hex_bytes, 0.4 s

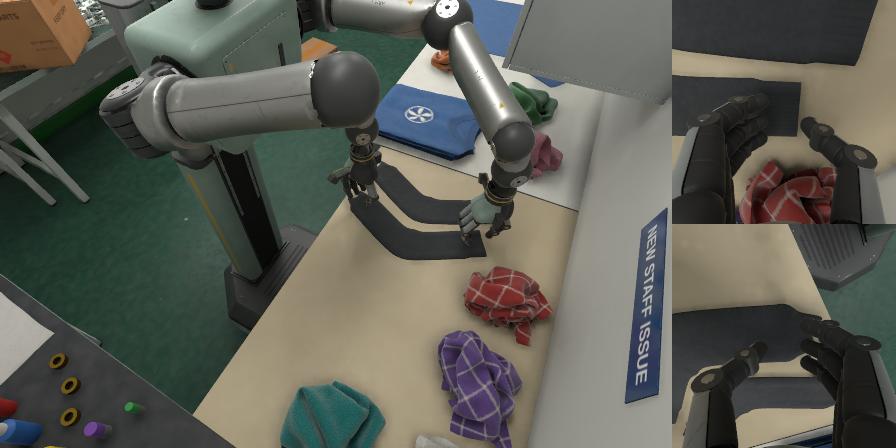R 39 764 648, 2 100 0, -56 1 83, 33, tips 0 -26 145, 23 25 146, 0 25 146, -23 25 146. L 330 767 514, 0 100 1, 100 0 -4, 34, tips 0 27 145, 23 -25 147, 0 -25 147, -23 -25 147. Base. Camera 1592, -4 81 59, 100 4 0

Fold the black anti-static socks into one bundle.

8207FF84C800800800BB38008008008008008008008008008008008007F47D8849800800800BB6800800800800800800800800800800800800800800800
